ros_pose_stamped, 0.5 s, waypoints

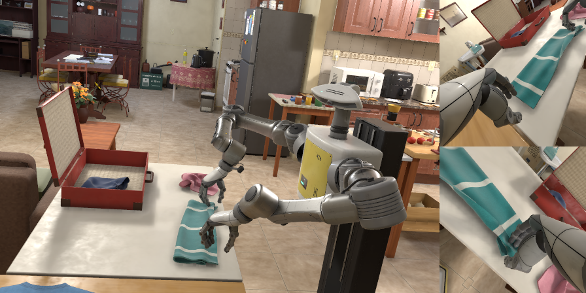R 427 -235 34, -19 -6 -98, 98 3 -19, 32, tips 15 27 134, 24 75 135, 7 75 135, -11 75 131. L 508 209 93, 1 -8 -100, -78 62 -6, 40, tips 14 -23 134, 25 -79 135, 7 -80 135, -11 -79 131. Base. Camera 831 1331 762, -24 -93 -29, -97 21 11
right_pose: {position: {x: 0.4267, y: -0.2349, z: 0.0345}, orientation: {x: -0.690, y: -0.717, z: 0.087, w: 0.047}}
right_gripper: {position: 0.0316}
right_thumb: {thumb_x: 0.0147, thumb_y: 0.0272, thumb_z: 0.1340}
right_index: {index_x: 0.0244, index_y: 0.0754, index_z: 0.1352}
right_middle: {middle_x: 0.0068, middle_y: 0.0747, middle_z: 0.1351}
right_ring: {ring_x: -0.0110, ring_y: 0.0745, ring_z: 0.1310}
left_pose: {position: {x: 0.5079, y: 0.2087, z: 0.0934}, orientation: {x: 0.434, y: -0.900, z: 0.038, w: 0.015}}
left_gripper: {position: 0.0400}
left_thumb: {thumb_x: 0.0140, thumb_y: -0.0231, thumb_z: 0.1344}
left_index: {index_x: 0.0248, index_y: -0.0786, index_z: 0.1354}
left_middle: {middle_x: 0.0069, middle_y: -0.0800, middle_z: 0.1350}
left_ring: {ring_x: -0.0113, ring_y: -0.0792, ring_z: 0.1313}
base: {forward: 0.0000, left: 0.0000, turn_left: 0.000}

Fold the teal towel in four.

right_pose: {position: {x: 0.4271, y: -0.2358, z: 0.0338}, orientation: {x: -0.691, y: -0.716, z: 0.087, w: 0.047}}
right_gripper: {position: 0.0303}
right_thumb: {thumb_x: 0.0151, thumb_y: 0.0273, thumb_z: 0.1341}
right_index: {index_x: 0.0245, index_y: 0.0730, index_z: 0.1353}
right_middle: {middle_x: 0.0067, middle_y: 0.0741, middle_z: 0.1351}
right_ring: {ring_x: -0.0110, ring_y: 0.0746, ring_z: 0.1310}
left_pose: {position: {x: 0.5142, y: 0.2093, z: 0.1014}, orientation: {x: 0.413, y: -0.910, z: 0.034, w: 0.011}}
left_gripper: {position: 0.0402}
left_thumb: {thumb_x: 0.0146, thumb_y: -0.0236, thumb_z: 0.1344}
left_index: {index_x: 0.0249, index_y: -0.0784, index_z: 0.1354}
left_middle: {middle_x: 0.0069, middle_y: -0.0798, middle_z: 0.1350}
left_ring: {ring_x: -0.0113, ring_y: -0.0793, ring_z: 0.1313}
